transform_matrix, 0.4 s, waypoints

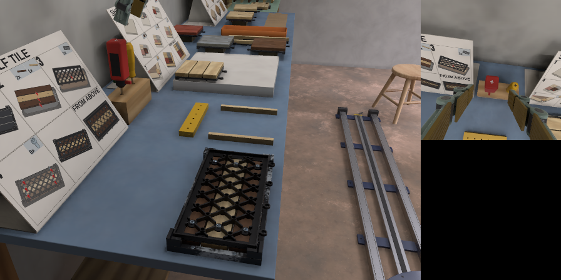R 968 -146 269, 41 -1 -91, -1 -100 0, 80. Camera 563 777 452, 18 -85 -50, -98 -21 -1
matrix: 0.914 -0.014 0.406 0.968 -0.011 -1.000 -0.009 -0.146 0.406 0.004 -0.914 0.269; gripper: 0.080

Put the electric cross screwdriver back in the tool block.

done
